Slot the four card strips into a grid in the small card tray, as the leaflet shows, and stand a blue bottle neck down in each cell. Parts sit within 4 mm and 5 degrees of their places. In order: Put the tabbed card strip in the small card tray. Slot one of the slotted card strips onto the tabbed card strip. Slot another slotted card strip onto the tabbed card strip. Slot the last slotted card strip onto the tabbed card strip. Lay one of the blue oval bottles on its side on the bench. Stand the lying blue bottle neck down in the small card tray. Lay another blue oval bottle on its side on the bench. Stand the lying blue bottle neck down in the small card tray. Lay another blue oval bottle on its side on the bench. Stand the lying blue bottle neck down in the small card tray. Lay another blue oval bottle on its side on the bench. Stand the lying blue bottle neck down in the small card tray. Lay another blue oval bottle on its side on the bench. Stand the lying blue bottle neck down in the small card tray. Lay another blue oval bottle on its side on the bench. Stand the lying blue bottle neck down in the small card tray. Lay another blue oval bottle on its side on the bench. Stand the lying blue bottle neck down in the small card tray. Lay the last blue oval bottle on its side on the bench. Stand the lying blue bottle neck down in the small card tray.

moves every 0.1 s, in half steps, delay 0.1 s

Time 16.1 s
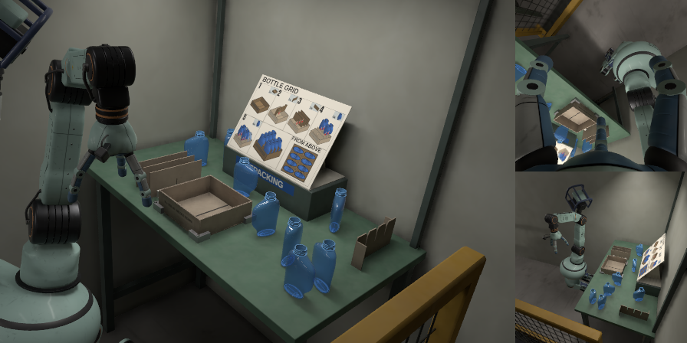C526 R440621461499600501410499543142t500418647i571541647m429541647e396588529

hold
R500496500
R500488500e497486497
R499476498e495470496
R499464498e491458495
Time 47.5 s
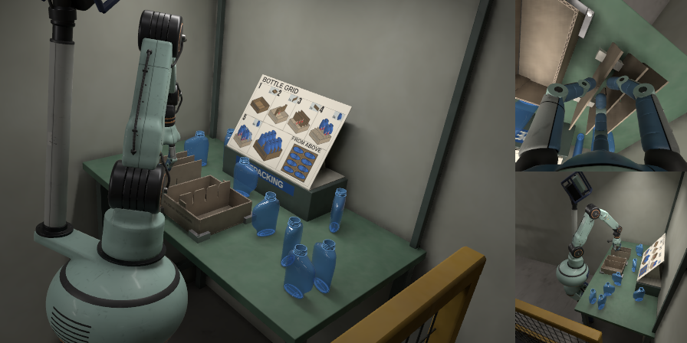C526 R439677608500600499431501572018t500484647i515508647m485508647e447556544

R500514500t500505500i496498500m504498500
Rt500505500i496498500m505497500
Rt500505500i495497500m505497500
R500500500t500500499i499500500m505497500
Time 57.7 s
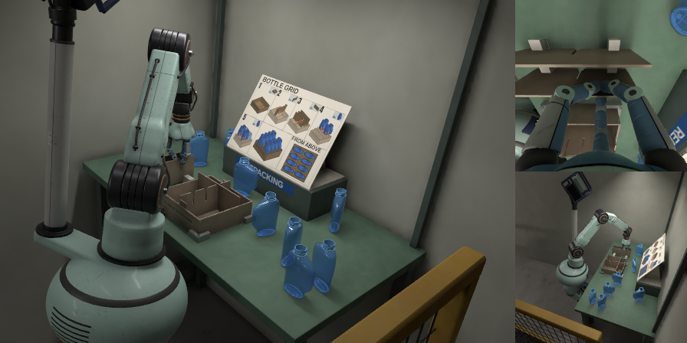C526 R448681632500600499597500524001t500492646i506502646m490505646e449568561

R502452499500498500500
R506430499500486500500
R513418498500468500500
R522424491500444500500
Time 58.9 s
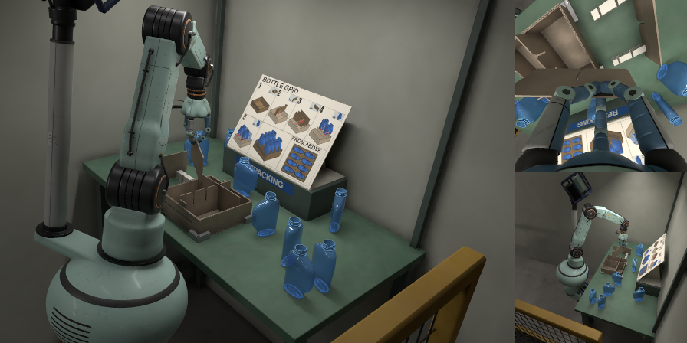C526 R463651609500600500516500599000t500493645i505502645m491505645e453550531

R517500413497434499500
R511510436497450499500
R506514459497470499500
R503512479497484499500
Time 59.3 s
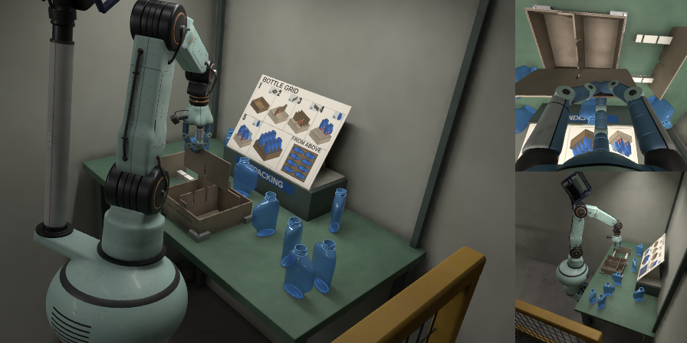C526 R467651590500600500467500595000t500493645i505502645m491505645e451546516

R502508490
R501504497500498500500
hold
hold
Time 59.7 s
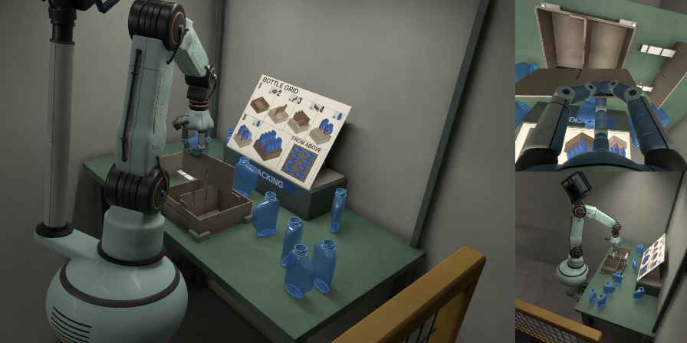C526 R467653587500600500460500592000t500493645i505502645m491505645e451545514

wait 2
R498516501500500496500
R496536502501502493500
R496548502502502495500
R500552500
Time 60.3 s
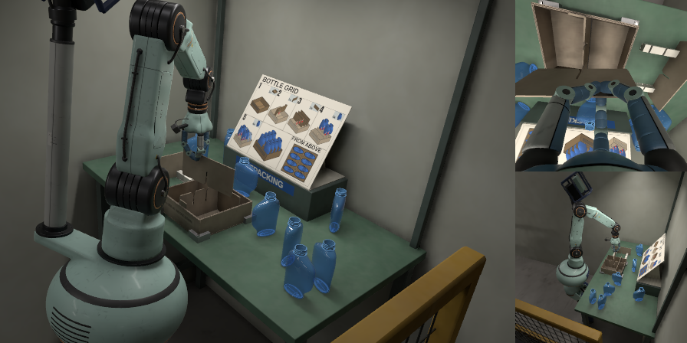C526 R467656587503600500461501592000t500493645i505502645m491505645e451546516

R500554500
R500554500
R500552500
R500544500
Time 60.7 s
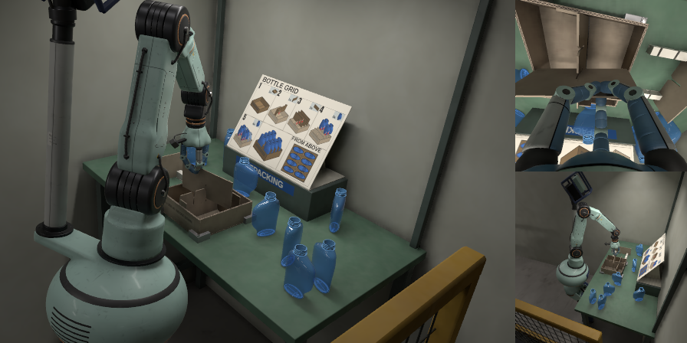C526 R467668587504600500461501592000t500493645i505502645m491505645e453547523

R500526500
hold
hold
hold
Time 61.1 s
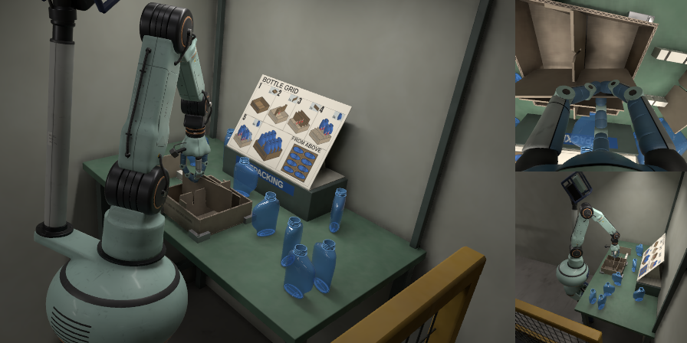C526 R467674587504600500461501592000t500493645i505502645m491505645e454549527

R500516500
R500532500
R501532502
R501520502
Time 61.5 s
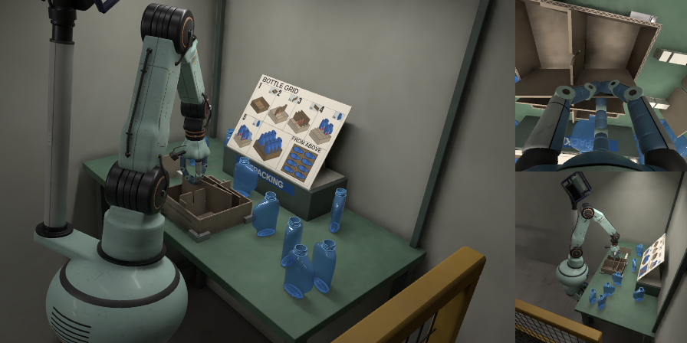C526 R467678587504600500461501592000t500493645i505502645m491505645e454550530

R501512502500504500500
R502506504500510500500
R503502505500518500500
R505502506500522500500
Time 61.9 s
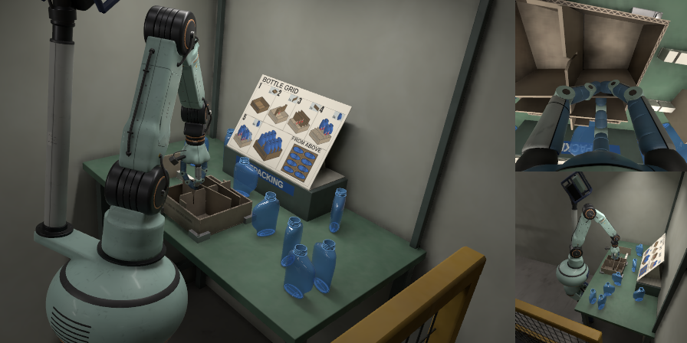C526 R467681588504600500464501593000t500493645i505502645m491505645e455551533

R505500506500520500500
R504500504500514500500
R501500502500508500500
hold
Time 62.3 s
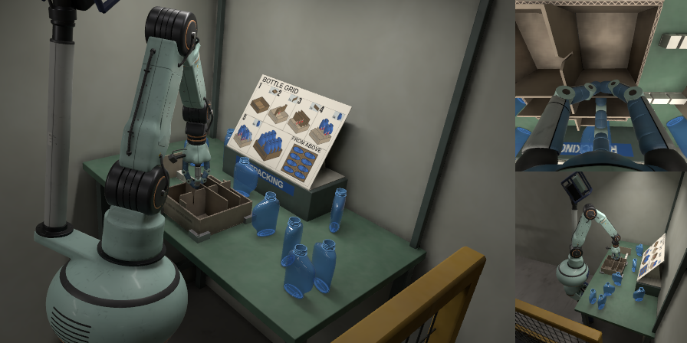C526 R468681589504600500477501597000t500493645i505502645m491505645e455552534

R500500500
hold
Rt500512493i484491489m517490489
Rt500504498i494497497m506497497
Rt500499500i501501500m499500500
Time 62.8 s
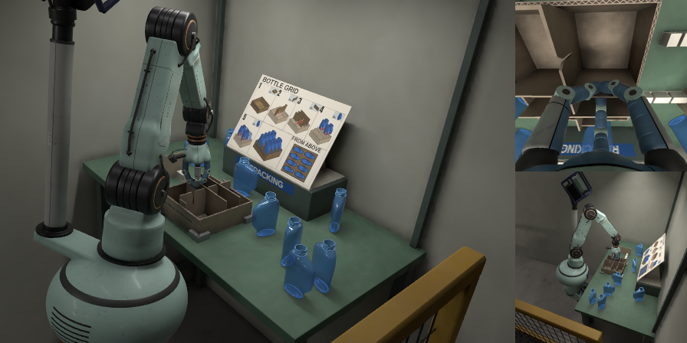C526 R468681589504600499479501598000t500493645i506502645m491505646e455552534

Rt500497500i503502500m497502500
Rt500495500i504502500m496502500
Rt500491500i509506500m492505500
Rt500492501i509506501
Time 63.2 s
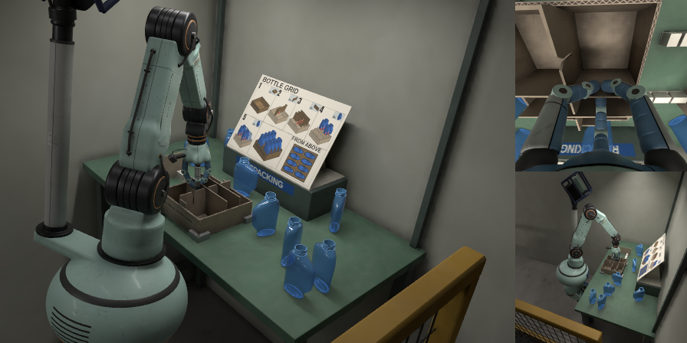C526 R468681589504600499479501598009t500488646i509504646m487507646e455552534

Rt500494501m497502501
hold
hold
hold
hold
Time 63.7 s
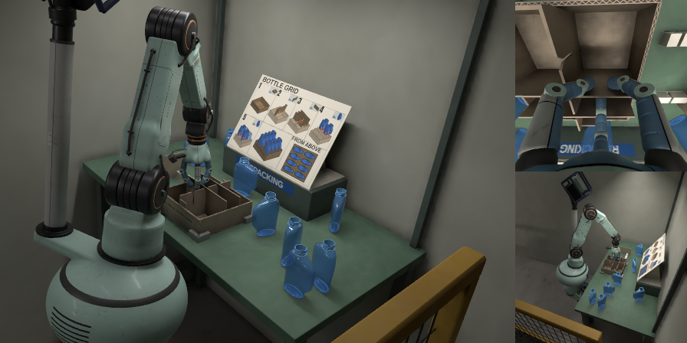C526 R468681589504600499479501598023t500481647i517509646m483510647e455552534

R500478500
R496456500500498500500
R474448502496492502500
R446456509491484505500
R424478532491474505500
